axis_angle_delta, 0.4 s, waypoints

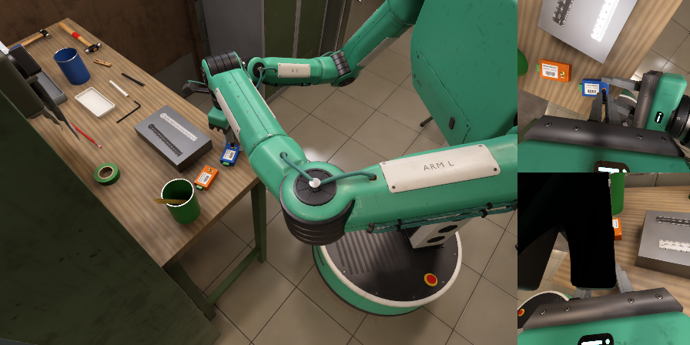R 578 -120 19, 34 71 -61, 90 -44 -1, 39. L 581 -113 68, 1 1 -100, -55 -84 -1, 7. Base. Camera 576 446 722, -6 -55 -83, -99 15 -2

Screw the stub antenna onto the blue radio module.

right position: 0.0 0.0 -0.1; rotation: -0.40 0.77 0.50 0.2; gripper: 3.0
left position: 0.1 0.0 0.0; rotation: 0.01 0.01 -1.00 53.9; gripper: 0.5
base: 0.0 0.0 0.0
